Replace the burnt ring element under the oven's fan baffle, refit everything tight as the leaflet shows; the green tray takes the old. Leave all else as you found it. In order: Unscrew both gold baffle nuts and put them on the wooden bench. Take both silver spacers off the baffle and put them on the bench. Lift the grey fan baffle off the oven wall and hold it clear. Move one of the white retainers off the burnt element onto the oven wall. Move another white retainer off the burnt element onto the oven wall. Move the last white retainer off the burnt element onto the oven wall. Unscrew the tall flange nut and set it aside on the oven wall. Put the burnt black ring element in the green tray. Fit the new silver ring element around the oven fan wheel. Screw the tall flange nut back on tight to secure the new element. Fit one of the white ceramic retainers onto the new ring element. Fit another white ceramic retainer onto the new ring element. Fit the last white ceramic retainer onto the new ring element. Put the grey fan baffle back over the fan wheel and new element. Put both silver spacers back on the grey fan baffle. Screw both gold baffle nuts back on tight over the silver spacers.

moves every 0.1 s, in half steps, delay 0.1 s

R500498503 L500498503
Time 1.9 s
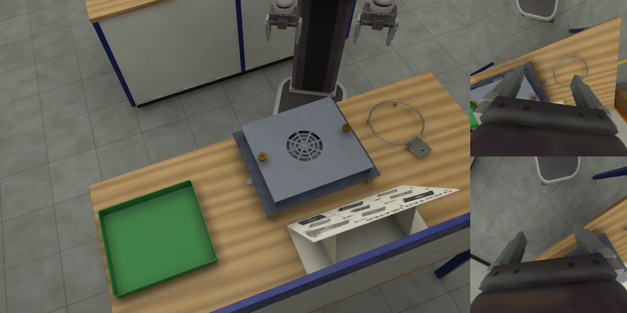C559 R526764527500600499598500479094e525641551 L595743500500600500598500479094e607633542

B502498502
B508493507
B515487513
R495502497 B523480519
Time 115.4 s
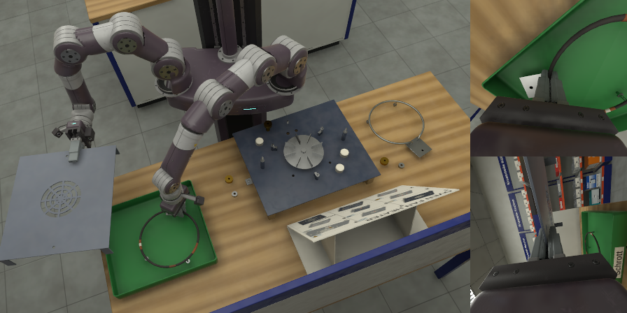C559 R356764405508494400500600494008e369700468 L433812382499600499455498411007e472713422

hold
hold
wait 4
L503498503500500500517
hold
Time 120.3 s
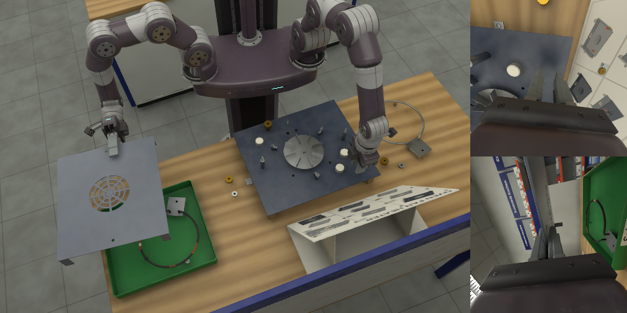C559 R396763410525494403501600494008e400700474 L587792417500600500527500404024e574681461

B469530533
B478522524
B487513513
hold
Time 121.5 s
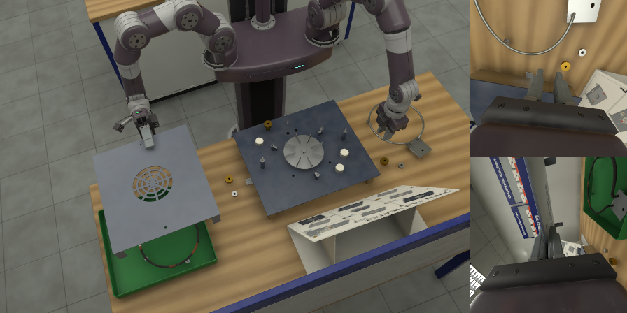C559 R416763415533494406502600494008e412701479 L606792439500600500536500407024e586681478

hold
R503494503 L517502507500494500500
L535508512500486500500
R503494503 L558514518500474500500
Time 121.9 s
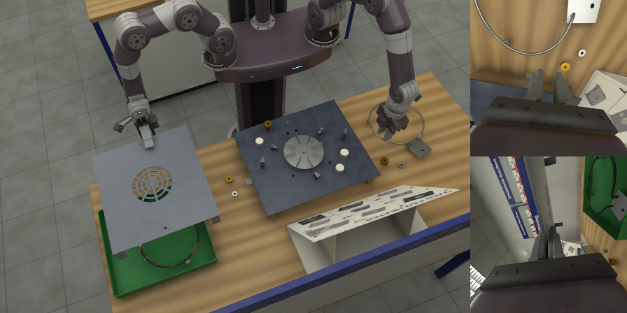C559 R416764415533494406502600494008e412701478 L608792440500600500539500408024e589682478

L581518522498464501500
L591520524500460500500
L595520526499460498500
L595522526499460498500
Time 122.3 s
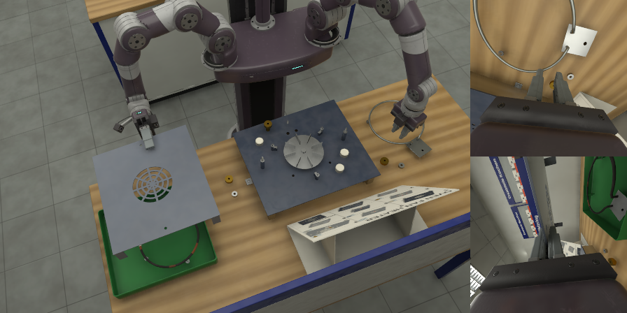C559 R416764415533494406502600494008e412701479 L622796443499600500559501419024e597686479

L586520526499462498500
L567514519500470497500
L543510513500480497500
L522504507
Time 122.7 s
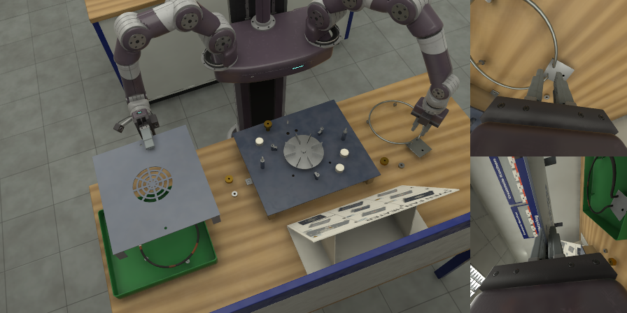C559 R416764415533494406502600494008e412701479 L640800448499600500579501438024e608693481

hold
L503498503500500500500
L501498502
hold
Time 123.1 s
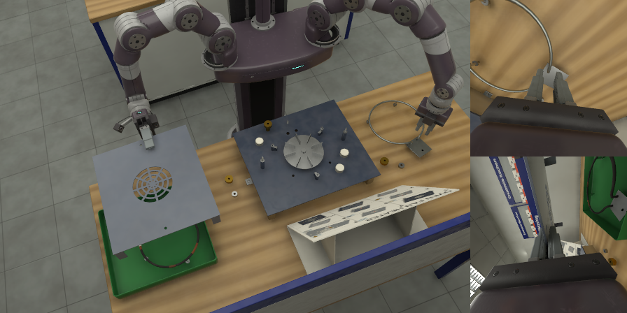C559 R416764415533494406502600494008e412701479 L643801448500600500581500441024e609694482

hold
hold
hold
L500500503
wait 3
L501506502
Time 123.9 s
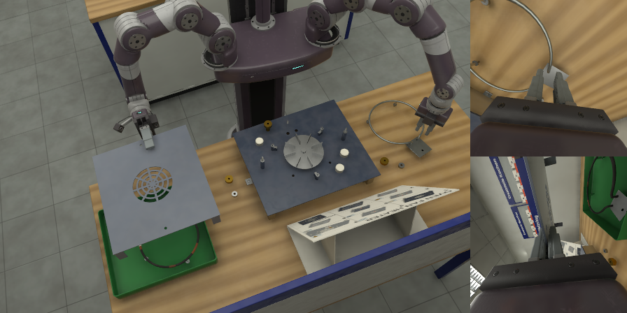C559 R416764415533494406502600494008e412701479 L643801448500600500581500441024e609694482

L500514500
L500526500
L501534502
L501538502
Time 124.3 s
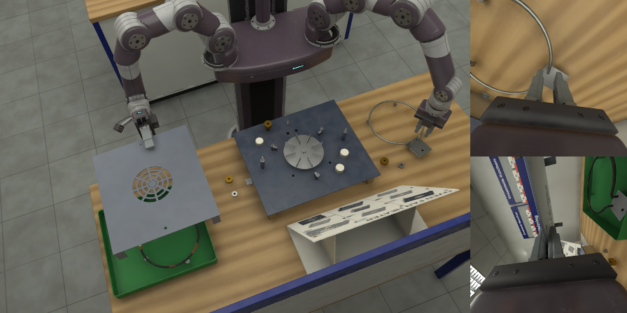C559 R416764415533494406502600494008e412701479 L643806448500600500581500441024e610698480

L501534502
L500524503
L500514503
hold
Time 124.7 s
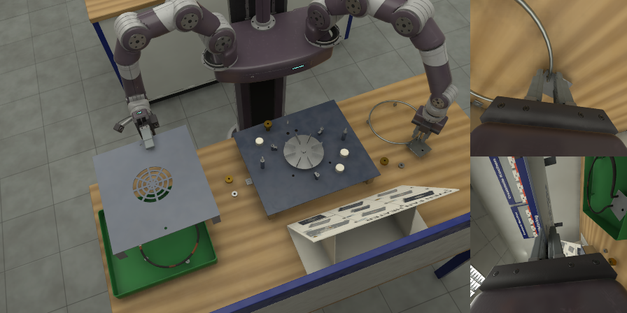C559 R416764415533494406502600494008e412701479 L643812448500600500581501441024e612702479

hold
L501500504
hold
L501498502499500498476
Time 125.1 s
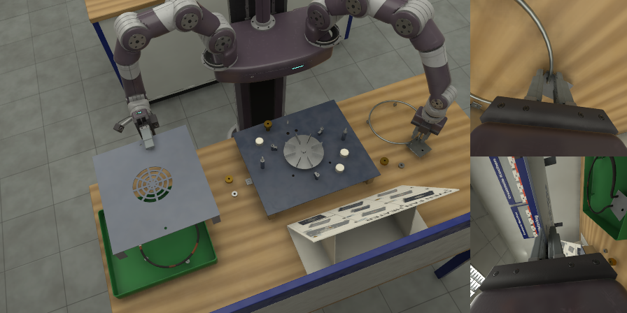C559 R416764415533494406502600494008e412701479 L643813448500600500581500441024e612703479

hold
hold
hold
L500496503
L500484503500498500500
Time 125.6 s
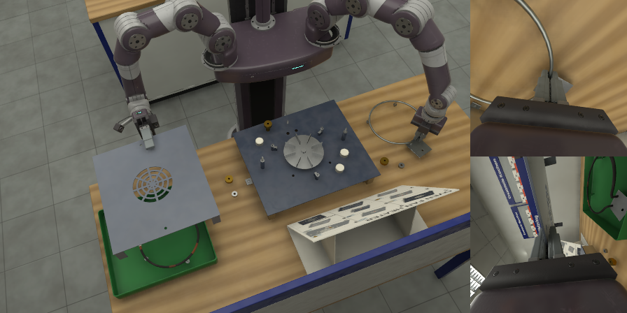C559 R416764415533494406502600494008e412701479 L643813448500600500581500441007e612702479

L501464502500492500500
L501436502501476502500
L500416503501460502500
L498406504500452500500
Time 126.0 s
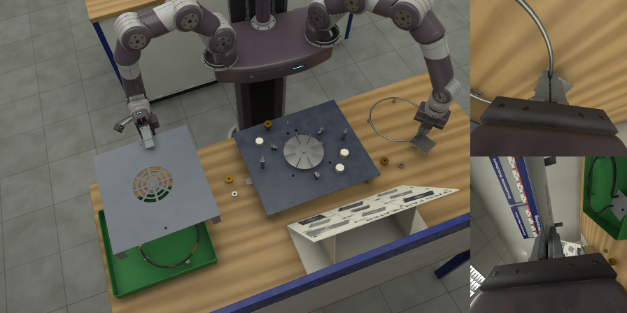C559 R416764415533494406502600494008e412701479 L643800448501600500590499457007e609693482

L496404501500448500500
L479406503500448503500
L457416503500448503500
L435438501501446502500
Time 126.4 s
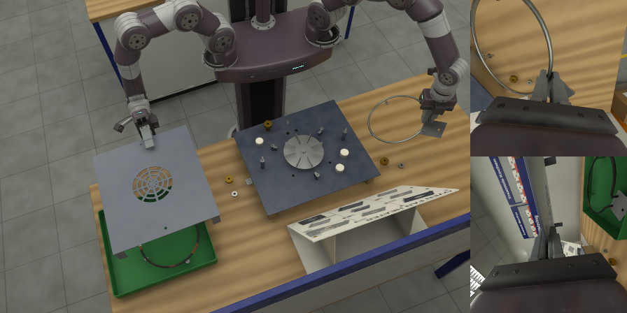C559 R416764415533494406502600494008e412701479 L640783448501600499600499490014e603683486

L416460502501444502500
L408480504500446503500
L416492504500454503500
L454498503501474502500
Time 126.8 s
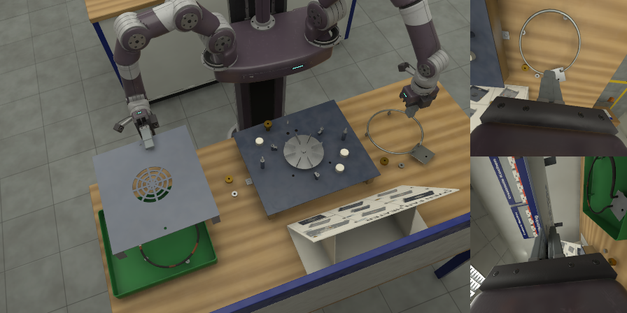C559 R416764415533494406502600494008e412701478 L619775448502600499594498535000e589672490

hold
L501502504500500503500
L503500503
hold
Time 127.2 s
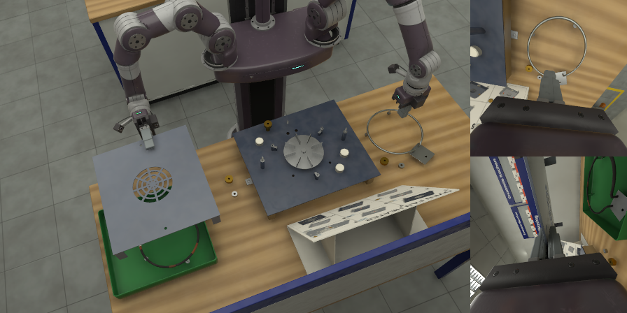C559 R416764415533494406502600494008e412701478 L618776448501600500593499537000e588672490

L500498503
R501496502 L503500503500502500524
L511510501500510500500
R503494503 L523522496500520500500
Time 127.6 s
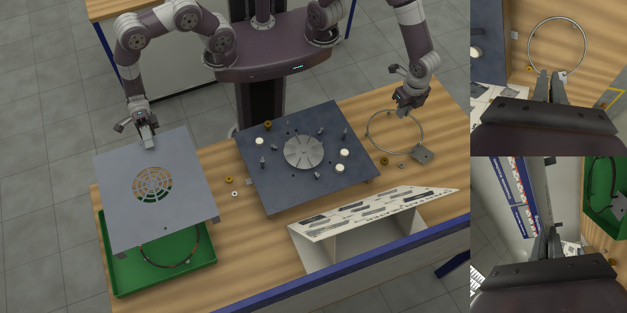C559 R416764415533494406502600494008e412701478 L618776448501600500593499536023e588672490

L540538491500536500500
L555552489500550500500
R503492503 L560560487498556501500
L560562487498560501500
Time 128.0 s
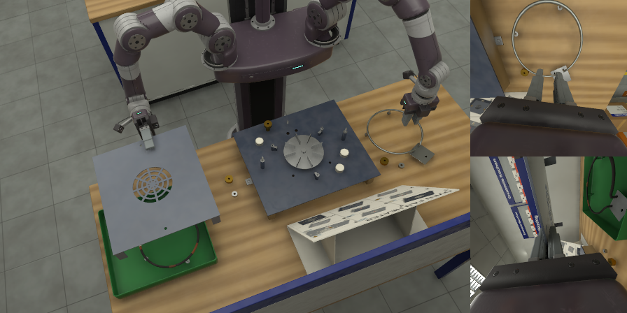C559 R416764415533494406502600494008e412701478 L629787445500600500600500501024e598682483

L562562488500560500500
L557556490499554498500
L545542490499542498500
L529526493499528498500
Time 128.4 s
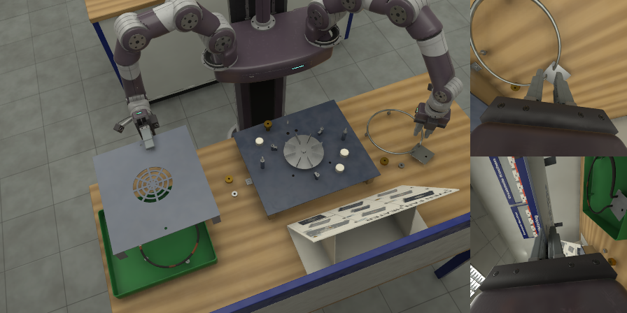C559 R416764415533494406502600494008e412701478 L641799442499600501592501462024e607695479

L514512498499514498500
hold
hold
L500506503
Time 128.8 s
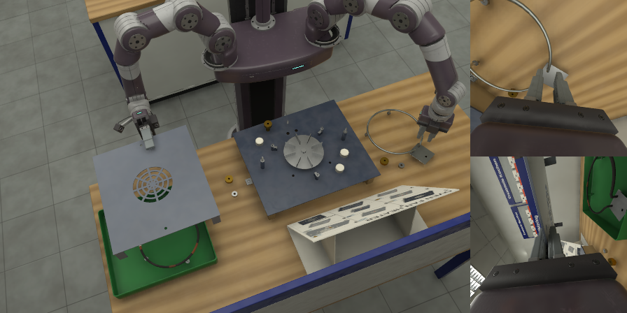C559 R416764415533494406502600494008e412701479 L642801441500600500590500456024e608697478

L501516502
L501528502
L503536503
L501538504
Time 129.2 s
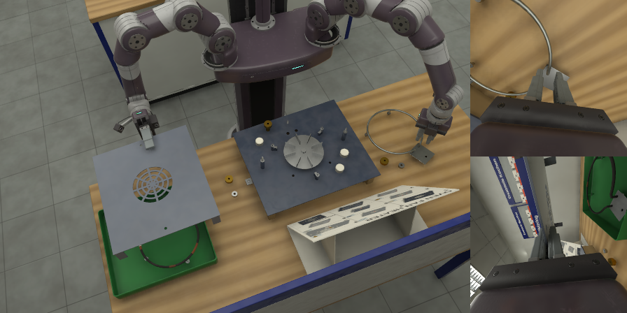C559 R416764415533494406502600494008e412701478 L643807441500600500590500456024e610701477

L500534503
L500524503
L501514502
L501506502
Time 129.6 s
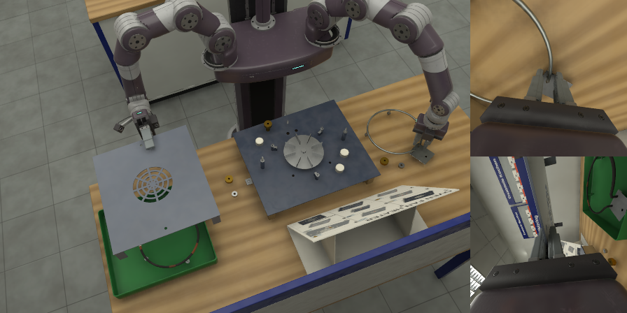C559 R416764415533494406502600494008e412701478 L643813441500600500590500456024e611705476

L500502503
hold
hold
L501498502499500498476
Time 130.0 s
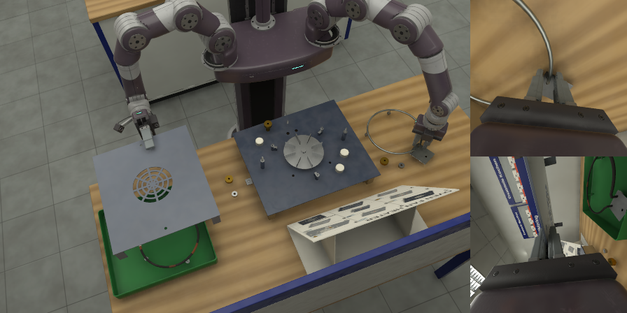C559 R416764415533494406502600494008e412701478 L642813441500600500590500456024e611705476

hold
hold
hold
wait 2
L503488503
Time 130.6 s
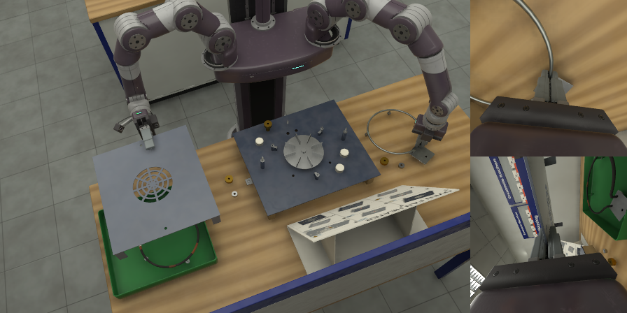C559 R416764415533494406502600494008e412701478 L642813441501600500590499456007e610705476

L503474503
L500452503500494503500
L500432503500486503500
L500422503500472500500
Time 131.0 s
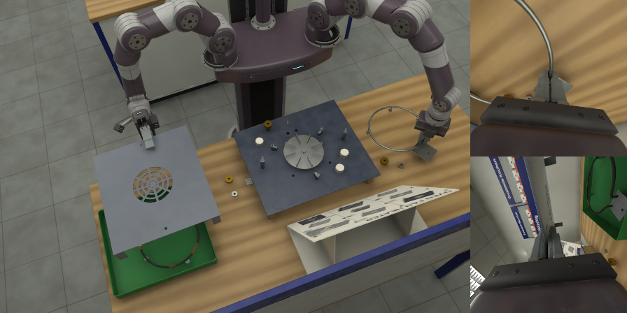C559 R416764415533494406502600494008e412701479 L643804441501600499592499461007e609698478

L500416503501460502500
L494412502501456502500
L486414502501454502500
L464424505501454502500
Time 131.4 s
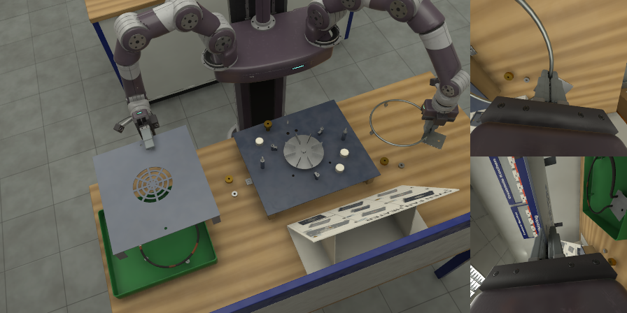C559 R416764415533494406502600494008e412701479 L641785441501600499600499493007e603686482

L444438506501456502500
L432456507498454501500
L420472506498454501500
L414486508500454503500
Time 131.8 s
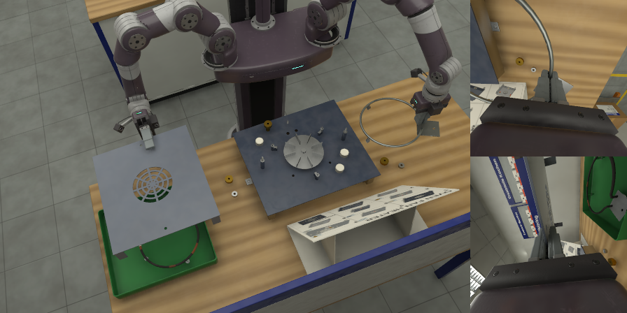C559 R416764415533494406502600494008e412701479 L629776442502600499597498524007e596678485

L414494508501456504500
L412496508500454503500
L412496508500454503500
L412496508500454503500
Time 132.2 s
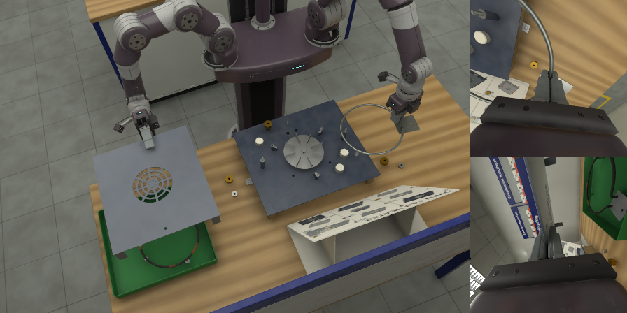C559 R416764415533494406502600494008e412701478 L607775443503600500580498560007e582671488

L414496508500456503500
L414496508497456503500
L413496510497454503500
L414496508500454503500
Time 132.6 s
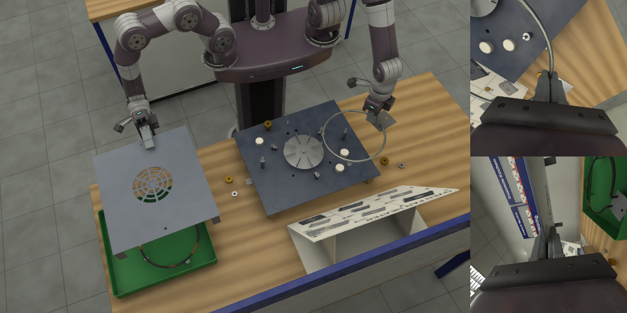C559 R416764415533494406502600494008e412701478 L588775445503600500554499584007e573668491

L413496507500454503500
L413496507497456503500
L413496507497456503500
L413496510498454504500
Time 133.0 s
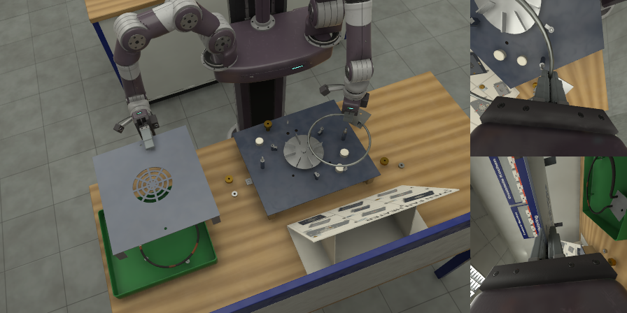C559 R416764415533494406502600494008e412701478 L569775446504600500522499598007e564666492

L413496510497454503500
L413496507497454503500
L413496507497454503500
L413496507497454503500
